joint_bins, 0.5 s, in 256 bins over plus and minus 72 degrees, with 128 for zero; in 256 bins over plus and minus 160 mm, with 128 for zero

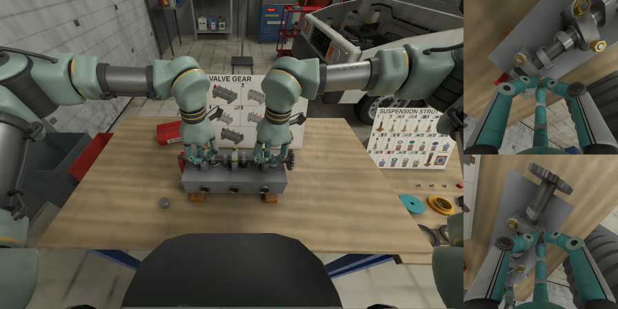R joints 108 29 -106 110 -106 94 53, 453 -109 1016, 0 0 -100, -100 6 0, 8, tips 0 -12 147, 10 6 146, -10 6 146. L joints 103 27 -100 108 -111 99 -51, 456 90 1016, 0 0 -100, -16 -99 0, 8, tips 0 12 147, 11 -6 146, -10 -6 147. Torso joints 388. Base. Head 0 48. Camera 105 0 1421, 67 0 -75, 0 -100 0

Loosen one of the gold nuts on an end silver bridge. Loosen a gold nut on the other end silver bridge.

133 126 121 128 134 120 28 0 128 128 128 128 128 128 128 128 128 120 128 139 128 117 141 227 0 128 128 128 128 128 128 128 128 128 128 128 128 128 128 128
